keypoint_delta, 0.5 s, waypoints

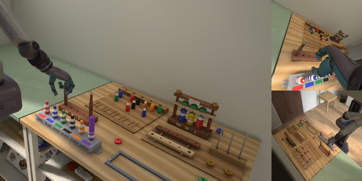R -284 476 932, 2 100 1, 90 -2 44, 33, tips 15 23 124, 24 71 125, 7 71 125, -10 40 63, -22 40 58. Base. Camera 616, 5 42 91, 99 -11 0

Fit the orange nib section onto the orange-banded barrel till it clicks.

R710495580497500493501501505t500500500i500500500m500499500r500500503l501499501 B500500500
